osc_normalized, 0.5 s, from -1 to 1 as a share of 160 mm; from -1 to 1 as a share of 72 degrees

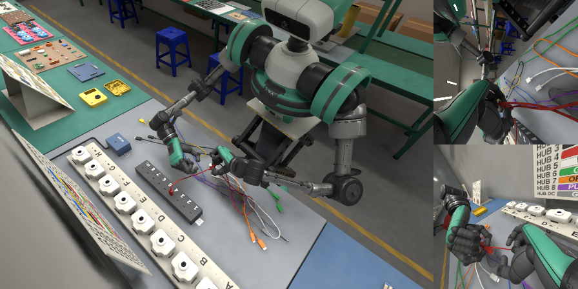R 438 -5 105, -56 60 -57, 73 68 0, 12, tips 17 28 107, 18 66 108, 6 43 74, -10 40 66, -22 39 60. L 407 25 108, 49 -52 -70, 69 73 -5, 2, tips 19 -33 108, 19 -56 109, 7 -45 63, -10 -43 56, -22 -42 51. Base. Camera 748 404 796, -46 -49 -74, -77 64 6

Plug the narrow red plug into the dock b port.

[0.061, -0.255, 0.034, -0.125, -0.062, -0.068, 0.76, 0.000, 0.000, 0.000, 0.000, 0.000, 0.000, 0.000, 0.000, 0.000, 0.000, 0.000, 0.000, 0.000, 0.000, 0.000, 0.220, 0.204, -0.022, 0.031, 0.079, 0.098, 0.99, 0.000, 0.000, 0.000, 0.000, 0.000, 0.000, 0.000, 0.000, 0.000, 0.000, 0.000, 0.000, 0.000, 0.000, 0.000, 0.000, 0.000, 0.000]
